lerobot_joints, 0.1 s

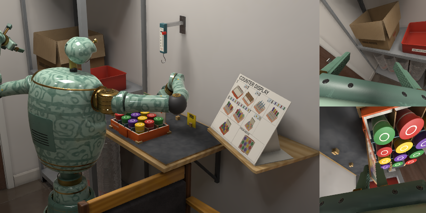R joints 100 66 -88 108 -87 73 -59, 490 -217 158, 14 59 -79, -97 24 0, 15. L joints 143 119 -52 115 131 -132 20, 185 631 423, 82 41 -41, 16 -83 -53, 110. Torso joints 304. Base. Camera -1296 -1654 1033, 72 59 -36, 63 -78 -1
{"right_j1.pos": 99.8, "right_j2.pos": 65.6, "right_j3.pos": -87.7, "right_j4.pos": 108.4, "right_j5.pos": -86.7, "right_j6.pos": 73.5, "right_j7.pos": -58.9, "right_grip.pos": 14, "left_j1.pos": 143.4, "left_j2.pos": 119.1, "left_j3.pos": -51.9, "left_j4.pos": 115.3, "left_j5.pos": 131.0, "left_j6.pos": -132.0, "left_j7.pos": 19.7, "left_grip.pos": 100, "t1.pos": 303.9, "forward.pos": 0.0, "left.pos": 0.0, "turn_left.pos": 0.0}

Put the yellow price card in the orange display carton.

{"right_j1.pos": 99.9, "right_j2.pos": 65.6, "right_j3.pos": -87.6, "right_j4.pos": 108.5, "right_j5.pos": -86.7, "right_j6.pos": 73.6, "right_j7.pos": -58.8, "right_grip.pos": 14, "left_j1.pos": 143.5, "left_j2.pos": 119.1, "left_j3.pos": -51.9, "left_j4.pos": 115.3, "left_j5.pos": 131.0, "left_j6.pos": -132.0, "left_j7.pos": 19.7, "left_grip.pos": 100, "t1.pos": 303.9, "forward.pos": 0.0, "left.pos": -0.2, "turn_left.pos": 0.0}
